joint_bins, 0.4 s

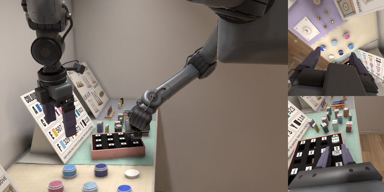R joints 32 38 -75 93 -22 -102 -35, 454 -314 73, 39 -73 -56, -88 -48 0, 34. L joints 105 40 -118 107 -58 7 -141, 483 166 265, 5 -19 -98, 88 -46 14, 94. Torso joints 628. Base. Camera 18 846 533, 31 -92 -24, -95 -32 -1

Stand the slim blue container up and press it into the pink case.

128 128 128 128 128 128 128 50 128 128 128 128 128 128 128 255 128 128 128 128
